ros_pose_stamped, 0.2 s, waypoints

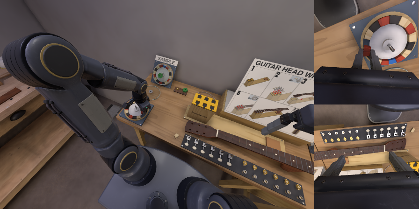R 297 -266 324, 0 0 -100, 0 100 0, 110. L 325 268 61, 1 -1 -100, 43 90 0, 17. Base. Camera 35 32 649, 52 25 -82, 44 -90 0
right_pose: {position: {x: 0.2966, y: -0.2660, z: 0.3236}, orientation: {x: 0.000, y: -1.000, z: 0.000, w: 0.001}}
right_gripper: {position: 0.1100}
left_pose: {position: {x: 0.3248, y: 0.2682, z: 0.0611}, orientation: {x: 0.218, y: 0.976, z: -0.003, w: 0.005}}
left_gripper: {position: 0.0166}
base: {forward: 0.0000, left: 0.0000, turn_left: 0.000}

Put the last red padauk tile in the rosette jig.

right_pose: {position: {x: 0.2969, y: -0.2660, z: 0.3235}, orientation: {x: 0.000, y: -1.000, z: 0.000, w: 0.001}}
left_pose: {position: {x: 0.3158, y: 0.2700, z: 0.0516}, orientation: {x: 0.197, y: 0.980, z: 0.001, w: 0.002}}
left_gripper: {position: 0.0000}
base: {forward: 0.0000, left: -0.0002, turn_left: 0.000}
